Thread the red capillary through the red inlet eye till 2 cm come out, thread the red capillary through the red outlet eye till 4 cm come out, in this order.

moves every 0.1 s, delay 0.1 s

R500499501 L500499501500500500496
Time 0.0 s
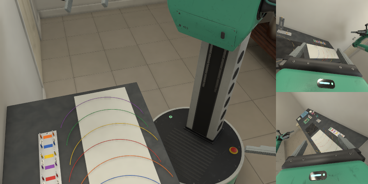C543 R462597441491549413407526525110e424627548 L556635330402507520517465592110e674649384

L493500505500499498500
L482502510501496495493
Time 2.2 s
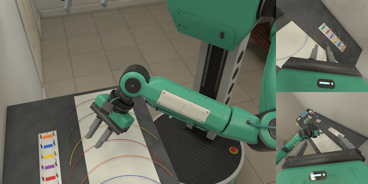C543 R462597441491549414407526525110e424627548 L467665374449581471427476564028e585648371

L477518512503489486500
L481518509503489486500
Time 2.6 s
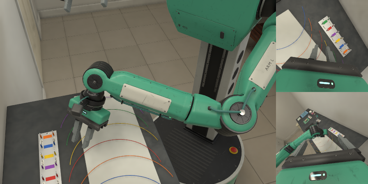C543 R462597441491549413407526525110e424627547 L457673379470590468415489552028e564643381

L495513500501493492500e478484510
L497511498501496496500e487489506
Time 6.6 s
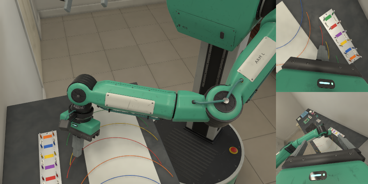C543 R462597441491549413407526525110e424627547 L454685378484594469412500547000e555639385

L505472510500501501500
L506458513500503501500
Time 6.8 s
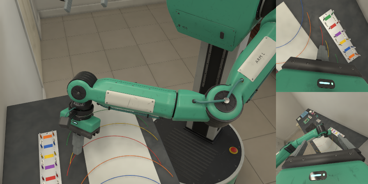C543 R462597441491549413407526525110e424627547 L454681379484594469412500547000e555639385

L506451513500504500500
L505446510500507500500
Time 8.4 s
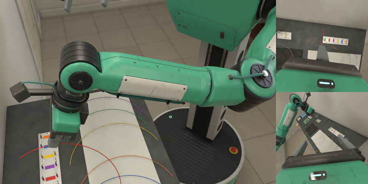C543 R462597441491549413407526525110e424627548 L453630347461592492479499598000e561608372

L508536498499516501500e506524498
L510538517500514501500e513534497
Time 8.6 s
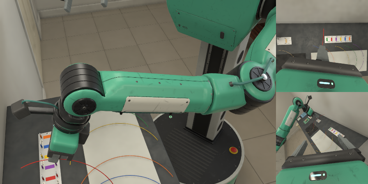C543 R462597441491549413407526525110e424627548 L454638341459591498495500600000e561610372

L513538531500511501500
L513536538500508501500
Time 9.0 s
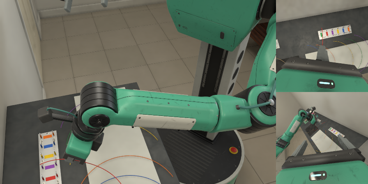C543 R462597441491549413407526525110e424627547 L458654354458591504510500599000e569625369

L511543528
L510543521
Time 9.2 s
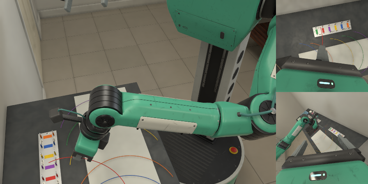C543 R462597441491549413407526525110e424627548 L461664361459591504510501599000e573632369

L507541515
L505536509
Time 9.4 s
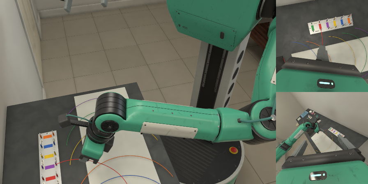C543 R462597441491549413407526525110e424627547 L462673365459591504510500599000e576638370

L504529506
L503522504
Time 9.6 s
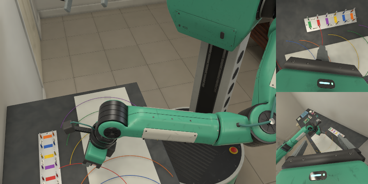C543 R462597441491549413407526525110e424627547 L463681367459591504510500599000e578642371

L502515502
L502507501
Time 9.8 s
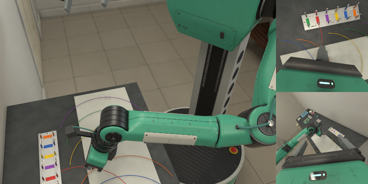C543 R462597441491549413407526525110e424627547 L463686368459591504510500599000e578644372

hold
hold
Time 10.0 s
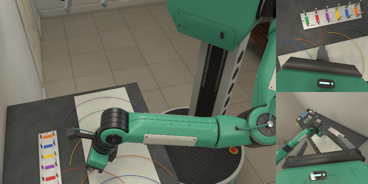C543 R462597441491549413407526525110e424627547 L463687368459591504510500599000e578645372

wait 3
L499498500500503501500
L497498500500504502500
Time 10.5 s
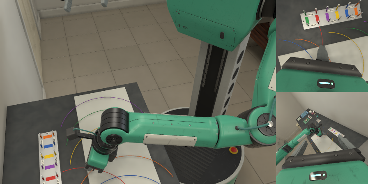C543 R462597441491549413407526525110e424627547 L463687368459591504510500599000e579645372

L495498498500503502500
L494499497
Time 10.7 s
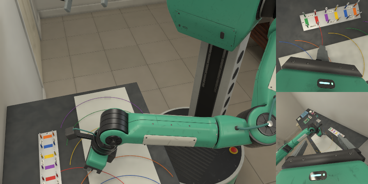C543 R462597441491549413407526525110e424627547 L463687368458591505513500599000e578645373

L494499497
L495499498
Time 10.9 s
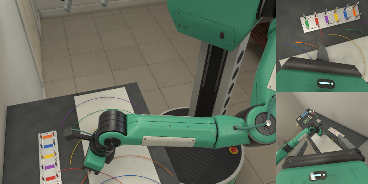C543 R462597441491549413407526525110e424627547 L461687367457590506514500599000e577645373

L494499498
L493499497
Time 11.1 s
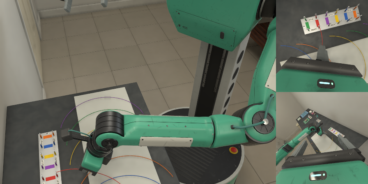C543 R462597441491549413407526525110e424627547 L459687366457590506514500599000e575644374

L492499497
L492498497
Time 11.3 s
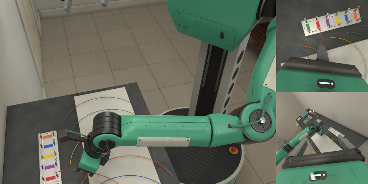C543 R462597441491549413407526525110e424627547 L457687365457590506514500599000e573644374

L492498497
L492499497
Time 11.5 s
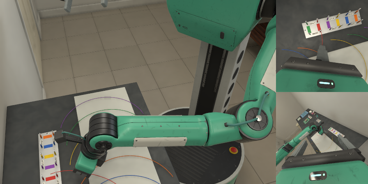C543 R462597441491549413407526525110e424627547 L455687365457590506514500599000e571643375

hold
L500499500
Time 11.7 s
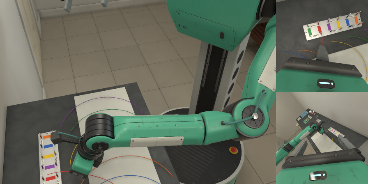C543 R462597441491549413407526525110e424627547 L453687364457590506514500599000e569642376

hold
hold
hold
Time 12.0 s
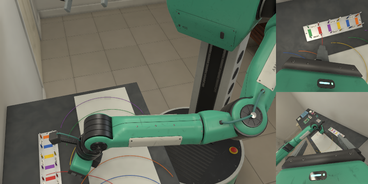C543 R462597441491549413407526525110e424627547 L453687364457590506514500599000e568642376

L497499499
L493499498500499500500
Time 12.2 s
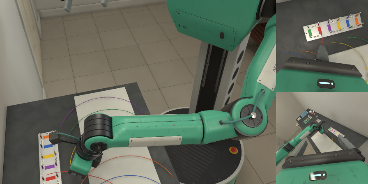C543 R462597441491549413407526525110e424627547 L453687364457590506514500599000e568642376

L492499499500498500500
L494498500500497500500
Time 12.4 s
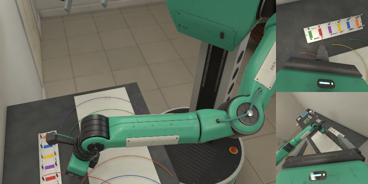C543 R462597441491549413407526525110e424627547 L451687364457590506514500599000e566641377

L493498501500495500500
L491498501500492500500
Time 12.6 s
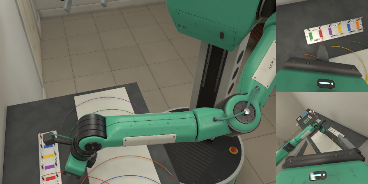C543 R462597441491549413407526525110e424627547 L449687363457590505511500599000e565640378

L491498501500491499500
L492498500500492499500
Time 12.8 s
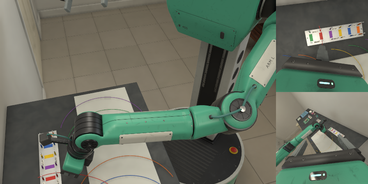C543 R462597441491549413407526525110e424627547 L447687364457590502504500600000e562639380

L495498501500495500500
hold
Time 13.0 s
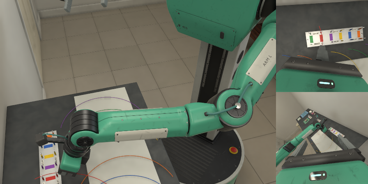C543 R462597441491549413407526525110e424627547 L444687364458591500499499600000e560638381

hold
hold
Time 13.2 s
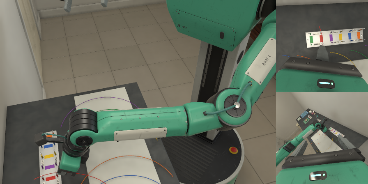C543 R462597441491549413407526525110e424627547 L444687364458591500498499600000e559638381

L501499500499500500524
hold
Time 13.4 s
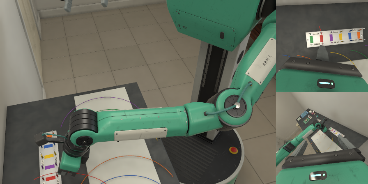C543 R462597441491549413407526525110e424627547 L444687364458591500498500600000e559638381

L502498500500500500500
L502499500
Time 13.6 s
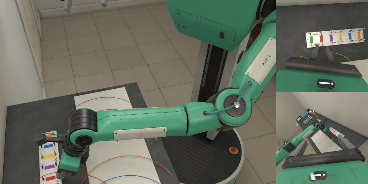C543 R462597441491549413407526525110e424627547 L444687364458591499498500600024e559638381

L503499501
L509497502500501499500e505505500
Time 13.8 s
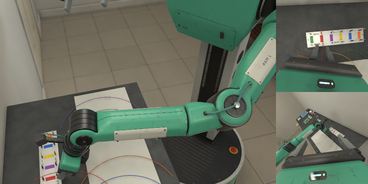C543 R462597441491549413407526525110e424627547 L444687364458591499498500600024e559638381

L517495502500502499500e511506494
L518496501500502499500
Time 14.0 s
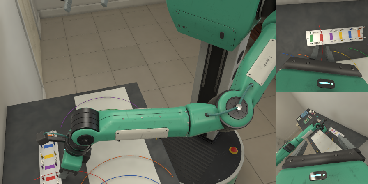C543 R462597441491549413407526525110e424627547 L446686364459591500499500600024e560639381

L515497501500502499500
L509498501
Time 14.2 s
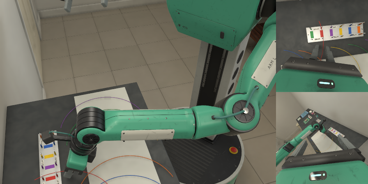C543 R462597441491549413407526525110e424627547 L450685364459591500500500600024e564640379

hold
hold
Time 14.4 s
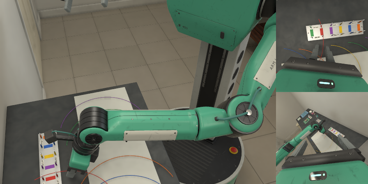C543 R462597441491549413407526525110e424627547 L451685364460591500501500600024e566641378

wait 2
L501502502500499500491
L501506503500498500500
